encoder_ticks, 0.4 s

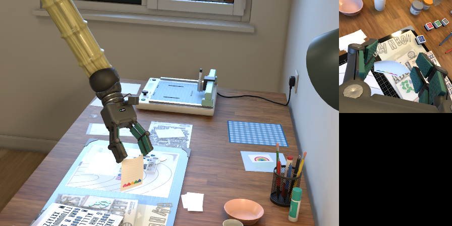R joints 159 7 -26 128 -81 -38 -46, 515 -606 913, -1 -71 -70, -100 0 2, 73. Torso joints 455. Camera -225 -1687 1544, 58 73 -36, 79 -60 5
3862,2130,1755,3507,1131,1616,1522,73,455

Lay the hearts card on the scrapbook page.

3861,2144,1753,3498,931,1718,1533,73,454
